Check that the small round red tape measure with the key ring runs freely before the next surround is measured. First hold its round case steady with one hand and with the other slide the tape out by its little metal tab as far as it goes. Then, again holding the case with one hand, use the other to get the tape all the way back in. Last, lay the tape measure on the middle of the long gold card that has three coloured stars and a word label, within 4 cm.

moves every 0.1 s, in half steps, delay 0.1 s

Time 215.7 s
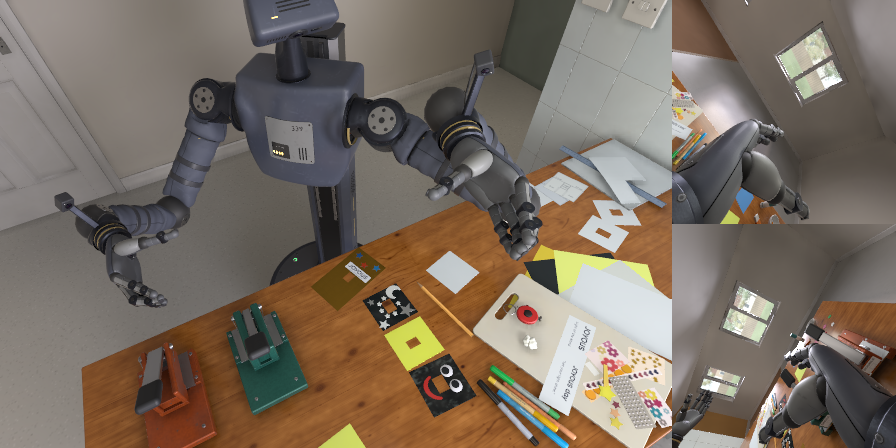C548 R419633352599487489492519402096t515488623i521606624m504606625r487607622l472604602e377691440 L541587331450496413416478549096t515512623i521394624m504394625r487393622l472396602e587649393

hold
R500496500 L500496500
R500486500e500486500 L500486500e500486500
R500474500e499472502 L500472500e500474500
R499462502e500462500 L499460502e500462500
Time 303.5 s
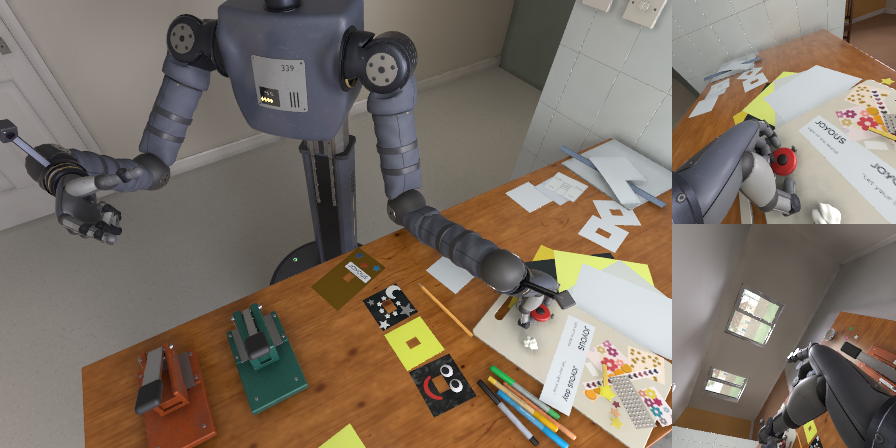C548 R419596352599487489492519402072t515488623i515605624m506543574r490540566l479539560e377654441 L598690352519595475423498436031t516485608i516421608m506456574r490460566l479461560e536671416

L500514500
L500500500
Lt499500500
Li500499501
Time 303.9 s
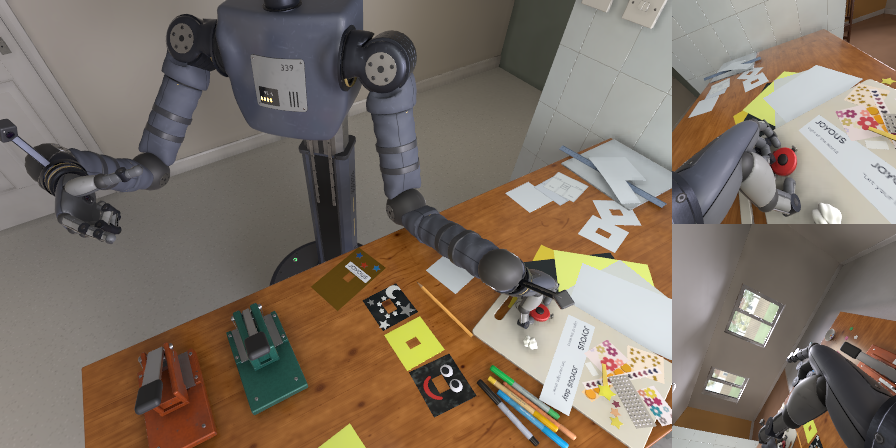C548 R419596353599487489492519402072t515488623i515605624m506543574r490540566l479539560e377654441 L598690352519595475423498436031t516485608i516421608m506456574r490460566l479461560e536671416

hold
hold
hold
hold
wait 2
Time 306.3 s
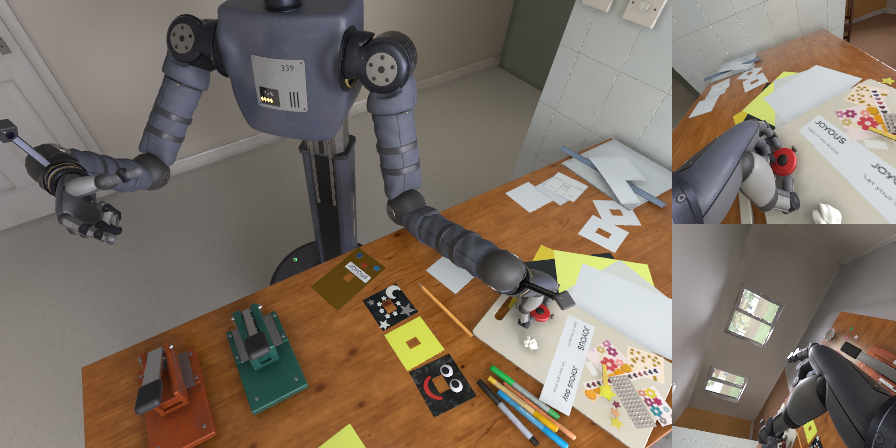C548 R419596353599487489492519402072t515488623i515605624m506543574r490540566l479539560e377654441 L598690352519595475423499436026t516481607i516424607m506456574r490460566l479461560e536671416

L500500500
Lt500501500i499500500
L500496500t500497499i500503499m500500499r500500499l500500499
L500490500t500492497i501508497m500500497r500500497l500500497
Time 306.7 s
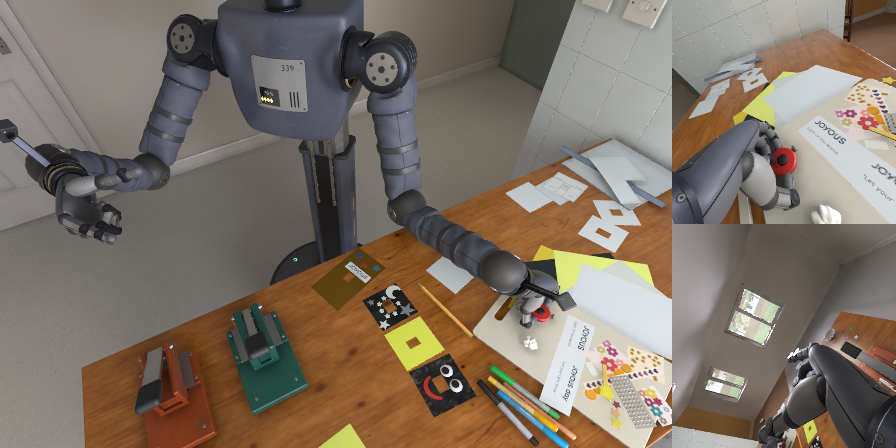C548 R419596352599487489492519402072t515488623i515605624m506543574r490540566l479539560e377654441 L599690352519595476423499436023t517480607i517427607m506456574r490460566l479461560e536671416

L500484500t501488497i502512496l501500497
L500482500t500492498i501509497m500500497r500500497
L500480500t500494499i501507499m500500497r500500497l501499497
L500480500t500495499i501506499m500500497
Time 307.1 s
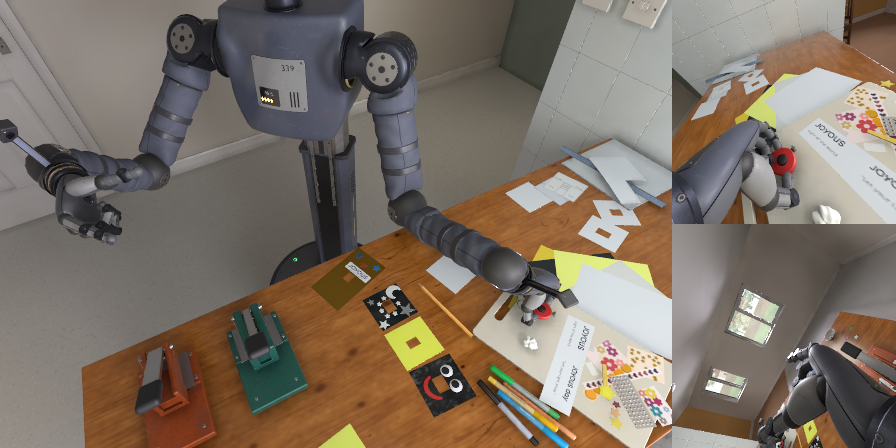C548 R419596352599487489492519402072t515488623i515605624m506543574r490540566l479539560e377654441 L599688352518595476423498436022t516479606i517428607m506456571r490460563l479461557e536671415

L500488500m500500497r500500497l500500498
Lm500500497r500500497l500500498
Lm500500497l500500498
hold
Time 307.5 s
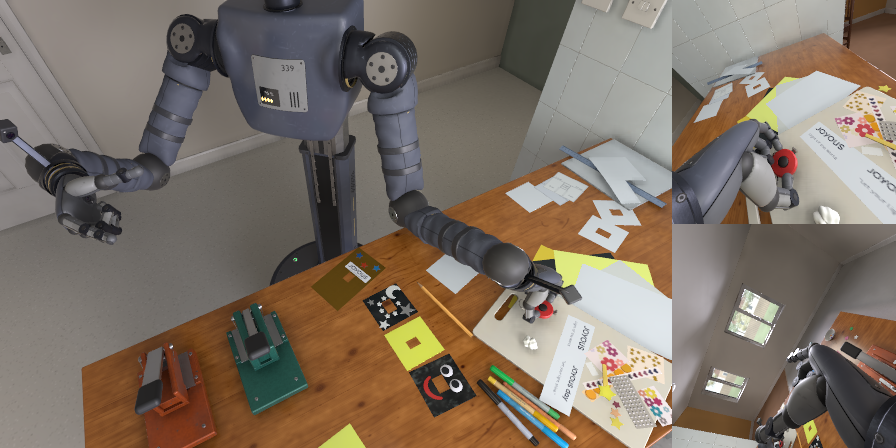C548 R419596352599487489492519402072t515488623i515605624m506543574r490540566l479539560e377654441 L599685352518595476423498436022t516479607i517428608m506456567r490460559l479460554e537670414

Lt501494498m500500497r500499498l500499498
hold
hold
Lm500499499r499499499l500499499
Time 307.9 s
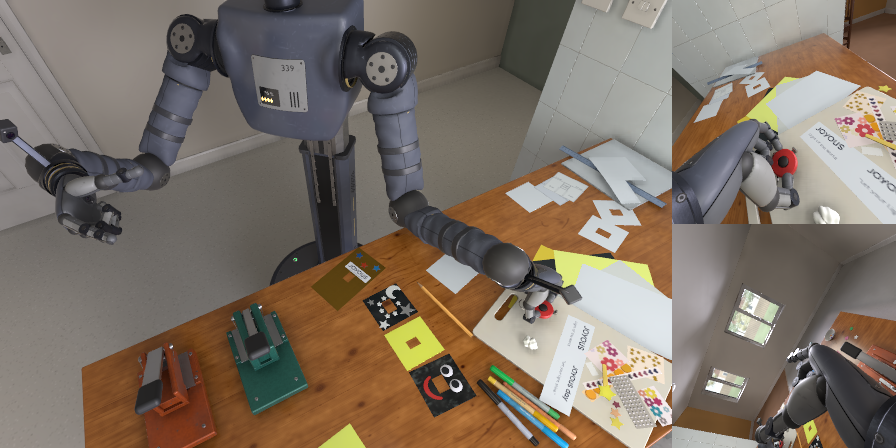C548 R419596352599487489492519402072t515488623i515605624m506543574r490540566l479539560e377654441 L599685352519595476423498436022t517479607i517428608m507456563r490459557l479459552e537670414

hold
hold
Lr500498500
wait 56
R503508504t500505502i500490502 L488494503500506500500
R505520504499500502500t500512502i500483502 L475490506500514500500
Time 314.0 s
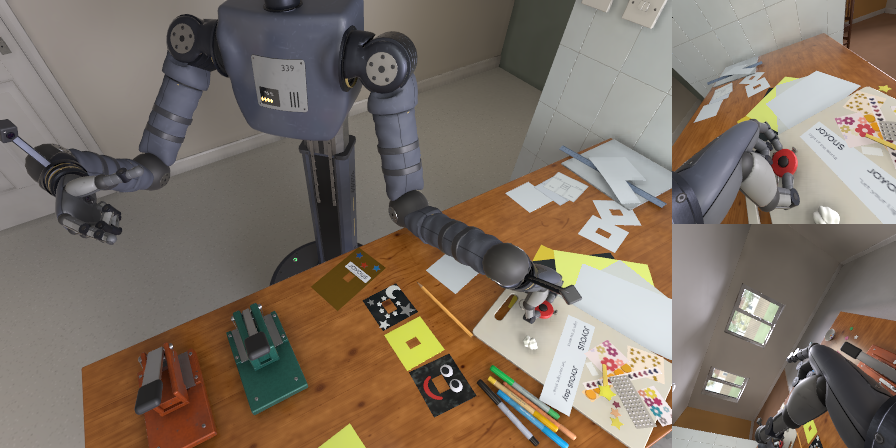C548 R420596352599487489492519402072t515488623i515605624m506543574r490540566l479539560e377654441 L598685352518595475423499436022t517479607i517428608m506455562r490457556l478458551e537670414

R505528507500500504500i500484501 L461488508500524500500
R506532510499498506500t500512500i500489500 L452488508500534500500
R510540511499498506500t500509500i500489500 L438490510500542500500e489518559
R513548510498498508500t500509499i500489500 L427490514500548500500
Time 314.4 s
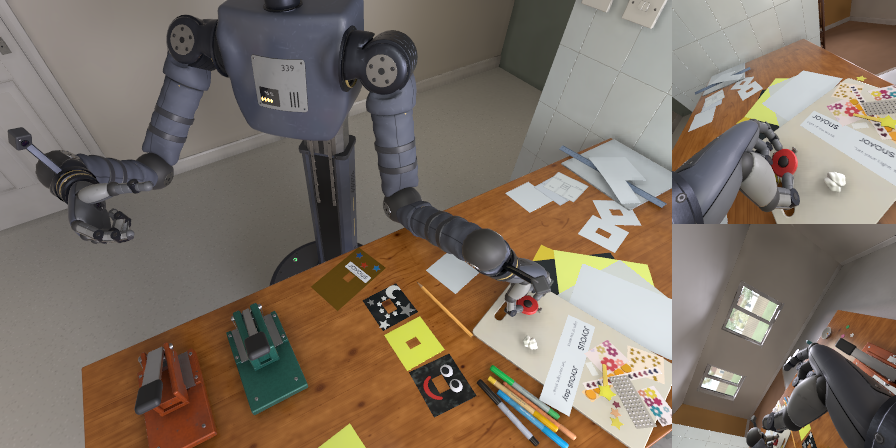C548 R421603354599490490492518402047t515503625i515586626m506543574r490540566l479539560e377656444 L589682353513595472411499454022t517479607i517428608m506455562r490457556l478458551e534673421

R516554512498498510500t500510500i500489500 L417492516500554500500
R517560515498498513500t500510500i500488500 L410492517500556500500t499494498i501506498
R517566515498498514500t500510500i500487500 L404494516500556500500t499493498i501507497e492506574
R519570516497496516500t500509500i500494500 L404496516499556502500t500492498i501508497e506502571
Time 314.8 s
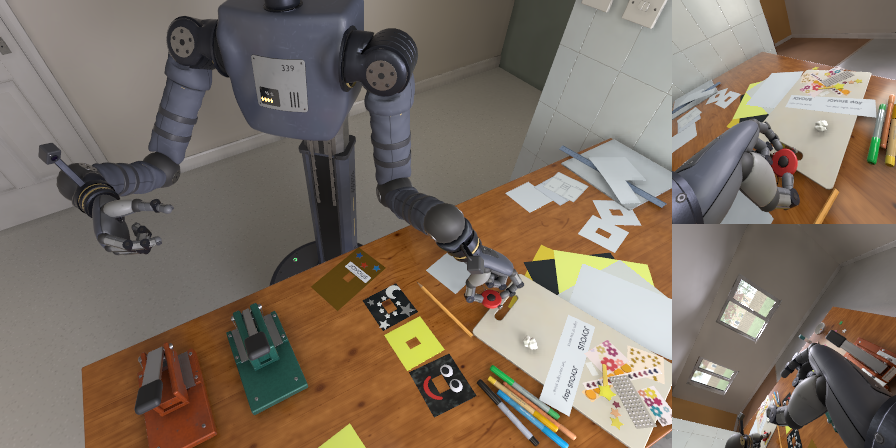C548 R425616357600498492492516402028t515515625i515571626m506543574r490540566l479539560e379660450 L570681356502595469400499492022t516479607i517428608m506455562r490457556l478458551e531676436

R521570517499496517500t500510500i500494500 L405498514499558502500t500490497i501510496e540496570
R523570517498496519500t500511500 L405498514500558500500t501489497i502511496e577486561
R525570517496496522500t500502499i500495499 L402500515502558501500t501488496i502512495e593476547
R524570516498496523500t501512497i502486496m500500498r500500498l500501498 L402502515501558503500t501487496e570478534
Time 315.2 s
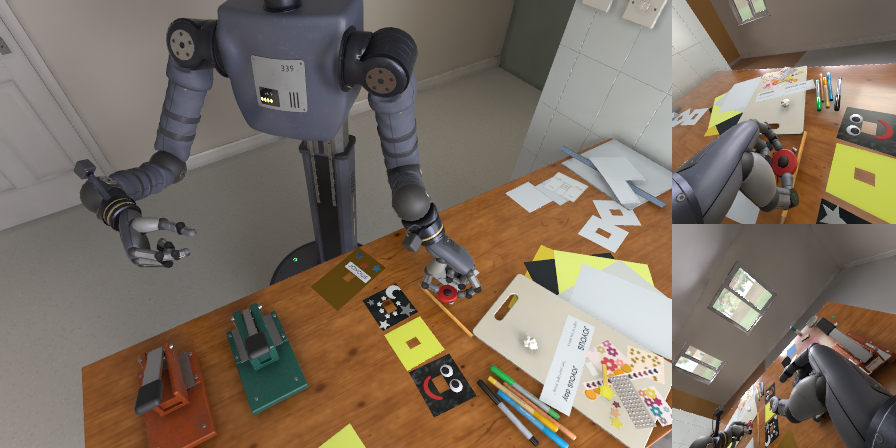C548 R429632361599511495493513401012t515527625i515563626m506543574r490540566l479539560e380664456 L548680360489595472406500535022t516479607i517428608m506455562r490457556l478458551e539675451

R524568516497494525500t500502499i500498499m500501500r500501500l500500499 L400502514501556503500e540486523
R524568514496494527500t500511498i501492498m500500499r500500499l500500498 L398502514499556502500e524490514
R526568515496494527500t501516495i502488495m500500497r500500497l501500497 L399502512500558500500e523490507
R528566516497494530500t502517494i503485493r500500497 L401504513500558500500e521492497
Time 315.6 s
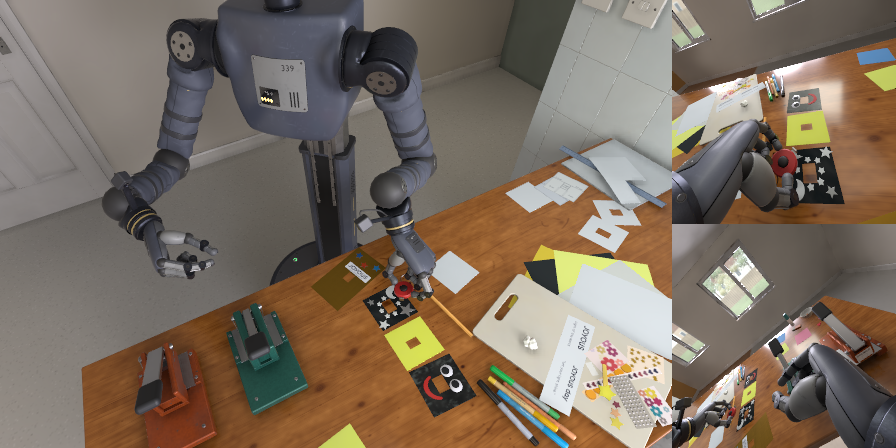C548 R434647364595530498495509401000t516535623i517554623m506544573r490540565l478539558e380665461 L525681364478595479429499571022t516479607i517428607m506455562r490457556l478458551e550672456

R531566515495494533500t499493503i498512503m500500502r500500502l500500502 L404506512499558502500e519494487
R532566513494494535500m500500502r500500502l500500502 L404508512501558503500e519498478
R533562514494494535500m500500502r500500502 L402508511502558501500e515498468
R533558514494492535500i499504501m500500501r500500501l500500501e512506499 L403510509500556500500e513498460
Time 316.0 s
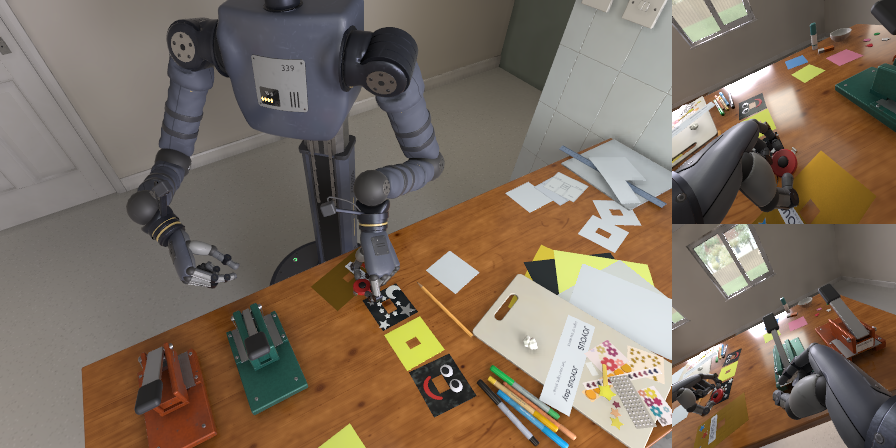C548 R441663367585552501498505400004t515533624i516560625m506544573r490540565l479539559e381666464 L504682367471595491466498594022t516479607i517428607m506455562r490457556l478458551e553671454

R534552512495492533500 L406512511499556502500
R533544509497494530500 L409514510499556502500
R531534506496496527500 L417514507500554500500
R529528505495496524500 L427516505500548500500
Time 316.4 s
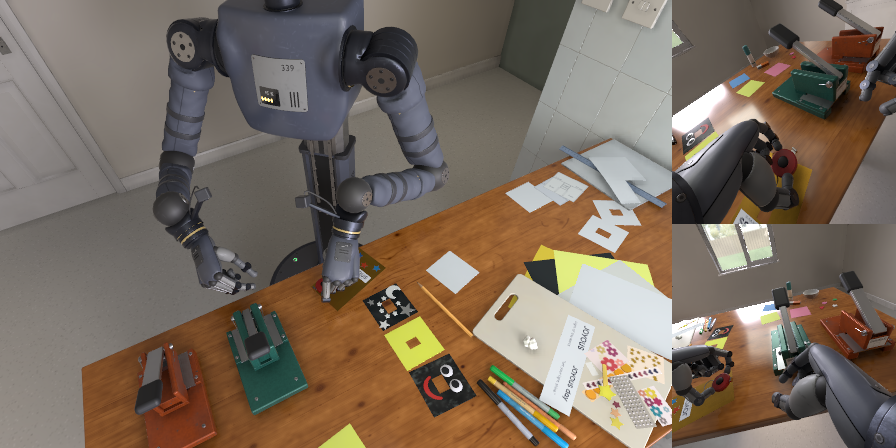C548 R448674370571571503502502400007t515531625i515562625m506544574r490540566l478539559e383667463 L483685371470595504507499600022t516479607i517428607m506455562r490457556l478458551e555671445

R524522505498496519500 L441516503500540500500
R522516504499496515500 L455514501500532500500
R519512502499498511500 L469514501500522500500
R514508502499500506500 L478514500499512502500
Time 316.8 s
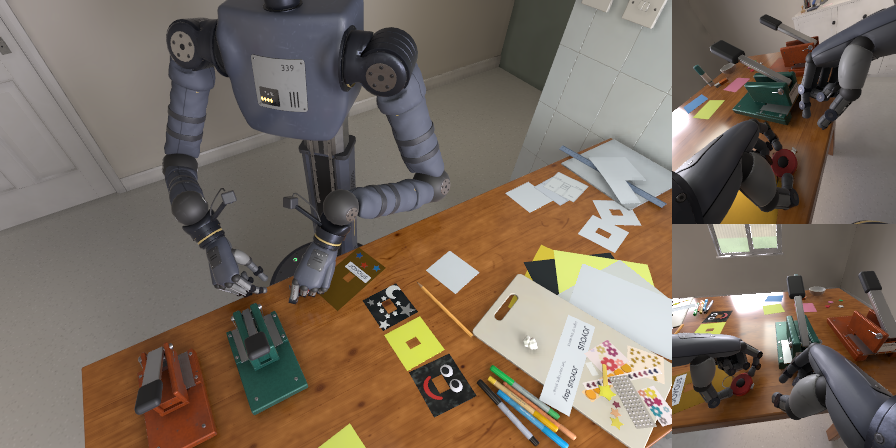C548 R452679371560580503505500400007t515531625i515562625m506544574r490540566l478539559e386668461 L471688372473595512535498594022t516479607i517428607m506455562r490457556l478458551e554671435

R508504502
hold
L500500500500500500500
R500500500 L500500500
hold
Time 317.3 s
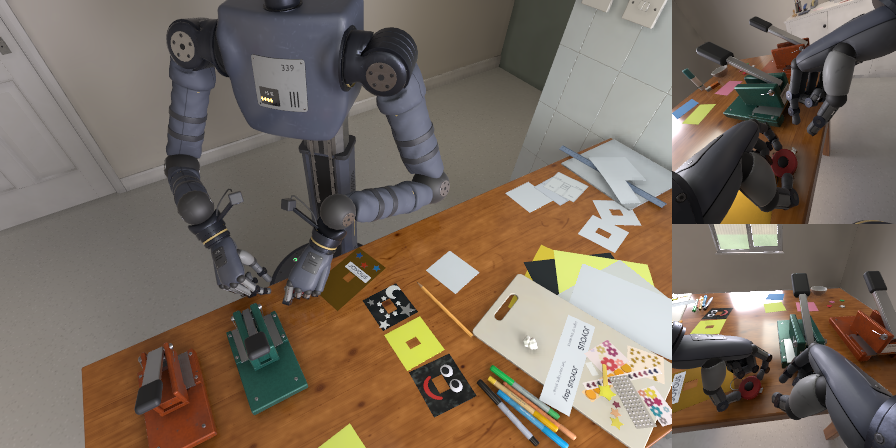C548 R454680371559581503505500400007t515531625i515562625m506544574r490540566l478539559e387668460 L469689372472595513538499592022t516479607i517428607m506455562r490457556l478458551e553671434

L499504497
L500508496502500501500
L501510498
L500512500
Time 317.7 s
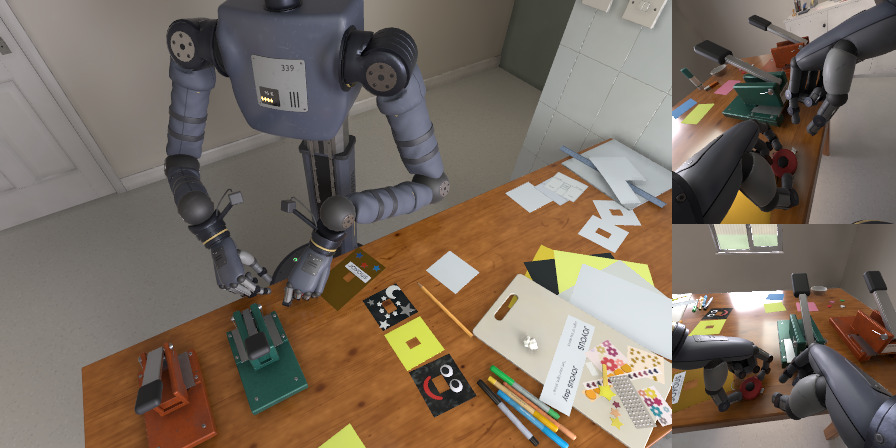C548 R454680371559581503505500400007t515531625i515562625m506544574r490540566l478539559e387668460 L469690372472595513538498592022t516479607i517428607m506455562r490457556l478458551e553671434

L500516500
L500498500
hold
hold
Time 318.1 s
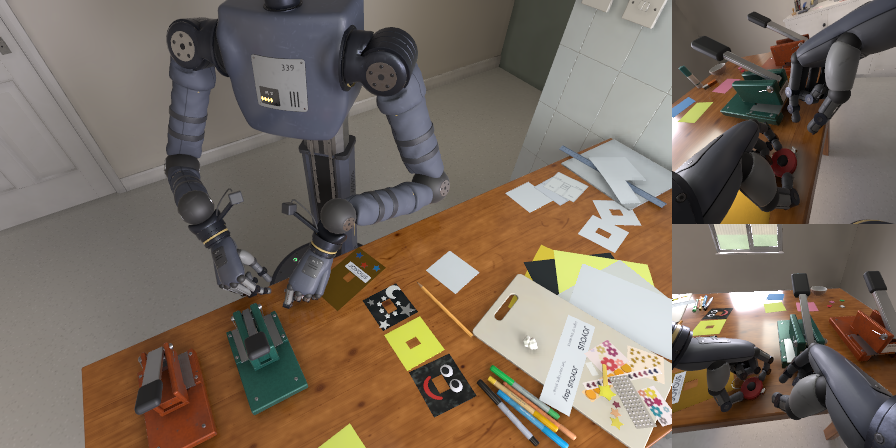C548 R454680371559581503505500400007t515531625i515562625m506544574r490540566l478539559e387668460 L469691372472595514539498592022t516479607i517428607m506455562r490457556l478458551e553671434

hold
hold
hold
hold
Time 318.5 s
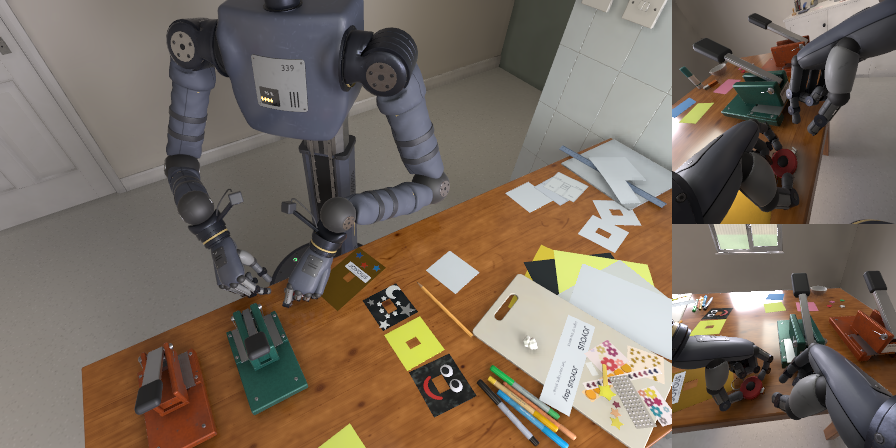C548 R454680371559581503505500400007t515531625i515562625m506544574r490540566l478539559e387668460 L469690372472595514538498592022t516479607i517428607m506455562r490457556l478458551e553671434

L500502500
L501506503498498499500
L501510503
L500500500500500500500
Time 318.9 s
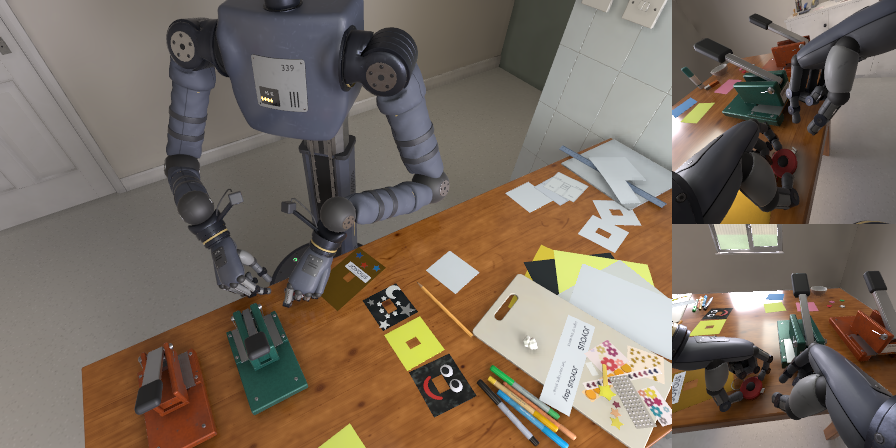C548 R454680371559581503505500400007t515531625i515562625m506544574r490540566l478539559e387668460 L469691372472595513538499593022t516479606i517428607m506455562r490457556l478458551e553671434

hold
hold
L502500501
hold
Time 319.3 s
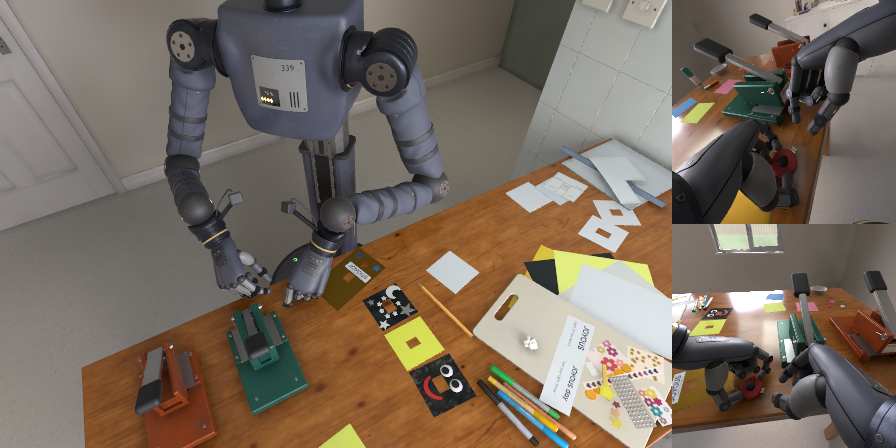C548 R454680371559581503505500400007t515531625i515562625m506544574r490540566l478539559e387668460 L469691372472595513538498593022t516479607i517428607m506455562r490457556l478458551e553671434

hold
Lt501488497i502511496
Lt500495499i501505499
L499500502t500501500i500499500
Lt500502500i500498500
Lt499503500i499497500
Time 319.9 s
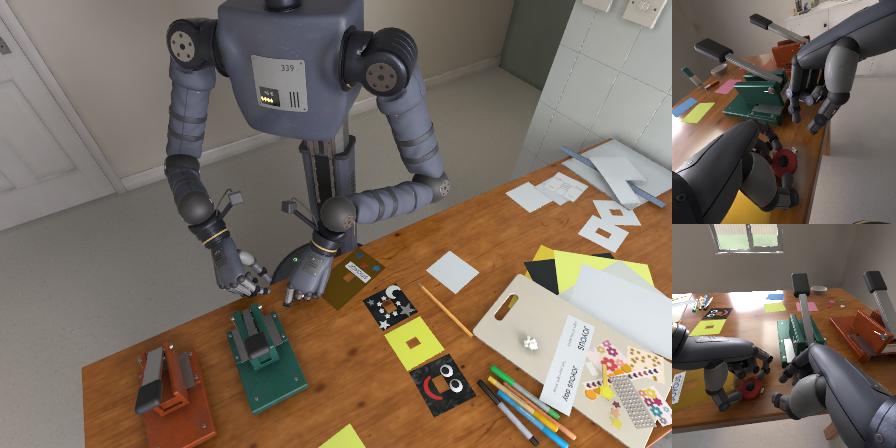C548 R454680371559581503505500400007t515531625i515562625m506544574r490540566l478539559e387668460 L469690372472595513538499593022t516479607i517428608m506455562r490457556l478458551e553671434

Lt498504501i499496500
Lt499503500m500501503r500502502l500501502
Lm500501506r500501503l500501503
Lt501501500i500499500m500500506r500502506l501502506
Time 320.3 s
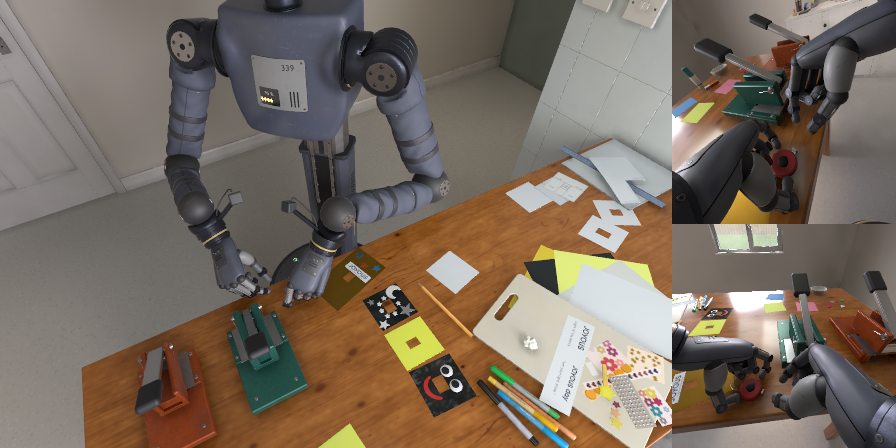C548 R454680371559581503505500400007t515531625i515562625m506544574r490540566l478539559e387668460 L469691372472595513538499593028t515483607i516424608m506456563r490457557l478459551e553671434

Lt501500500m500500506r500500504l500501504
Lm500500506r500500504l500500502
L500504500r500500502l500500502
L500508500r500500502
